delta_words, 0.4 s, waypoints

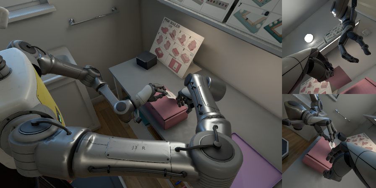R 166 679 565, 0 100 1, -47 -1 88, 32, tips 15 27 134, 25 75 135, 7 75 135, -12 76 132. L 75 664 656, 77 47 44, -41 88 -23, 0, tips 17 -43 134, 25 -56 136, 7 -57 136, -12 -51 131. Base. Camera 1637, -5 71 70, 100 7 0

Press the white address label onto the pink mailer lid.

R left 18 down 14 away 52 close 1t500500500i500500500m500500500r500501500 L left 17 down 41 near 10t499492497i499504499m500502499r500501500 B500500500
